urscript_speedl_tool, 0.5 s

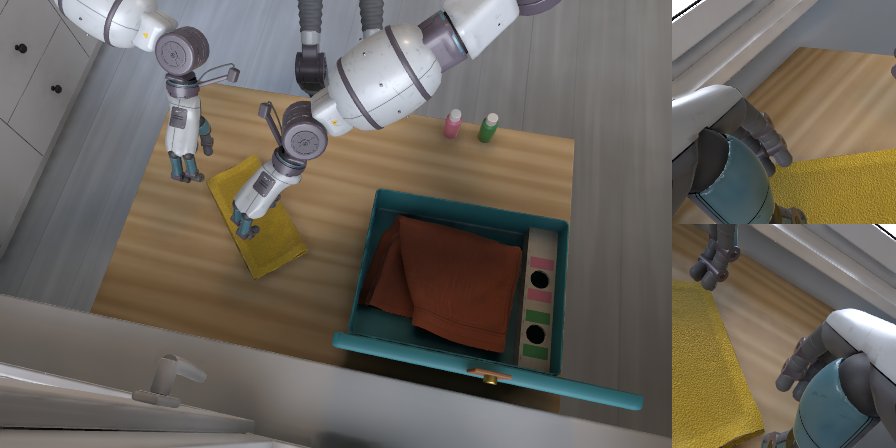R -343 1025 567, 1 100 -4, -31 -3 -95, 46, tips 21 25 153, 30 91 155, 6 91 155. L -203 1018 438, -10 99 4, 64 4 76, 46, tips 21 -25 153, 30 -91 154, 6 -91 155. Camera 1873, -4 93 37, 100 4 0

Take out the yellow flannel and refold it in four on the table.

speedl(in_tool([0.001, 0.001, 0.000, -0.02, 0.06, -0.69]), a=5) # right
rq_move(157) # right
set_thumb([0.000, 0.000, 0.000]) # right
set_index([0.000, 0.000, 0.000]) # right
set_middle([0.000, 0.000, 0.000]) # right
speedl(in_tool([0.073, 0.082, 0.007, 0.14, 0.11, -0.53]), a=5) # left
rq_move(157) # left
set_thumb([0.000, 0.000, 0.000]) # left
set_index([0.000, 0.000, 0.000]) # left
set_middle([0.000, 0.000, 0.000]) # left
